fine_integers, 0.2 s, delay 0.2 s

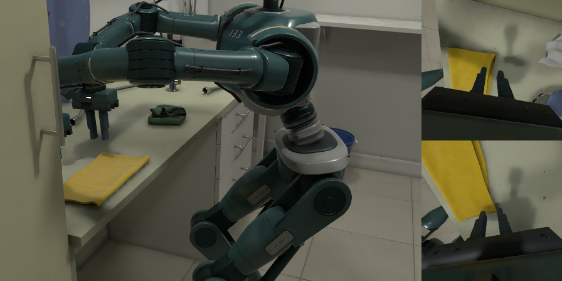R 465 35 820, -7 3 -100, 90 -43 -8, 24. L 548 230 821, -7 4 -100, 90 -43 -8, 24. Base. Camera 285 1264 1299, -8 -92 -37, -100 8 3
46499,3470,82010,-26043,-16351,711,2383,54794,22990,82056,-25943,-16331,581,2384,0,0,0

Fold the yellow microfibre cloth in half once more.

48108,655,84835,-28008,-14231,-420,2383,53187,21214,84795,-28356,-13158,35,2684,-6,-5,-1
